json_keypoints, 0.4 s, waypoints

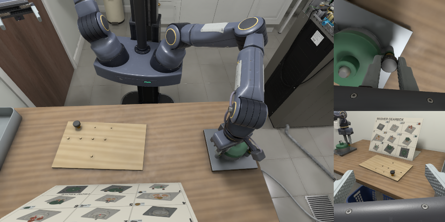R 230 -391 1132, 74 66 -12, 67 -74 4, 110. L 563 386 943, 1 0 -100, 48 -88 0, 24. Base. Camera 842 196 1543, -57 -2 -82, -10 99 5
{"right": {"points": [140.8, -470.1, 1146.4, 186.7, -342.7, 1129.2, 273.3, -439.6, 1134.9]}, "left": {"points": [562.2, 386.6, 1063.3, 573.5, 366.9, 943.4, 552.1, 405.8, 943.2]}, "base": [0.0, 0.0, 0.000]}

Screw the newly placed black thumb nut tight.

{"right": {"points": [140.5, -470.2, 1146.3, 186.5, -342.8, 1129.2, 273.1, -439.6, 1135.0]}, "left": {"points": [561.3, 385.6, 1062.8, 558.1, 376.8, 942.8, 565.9, 395.2, 942.9]}, "base": [0.0, 0.0, -0.001]}
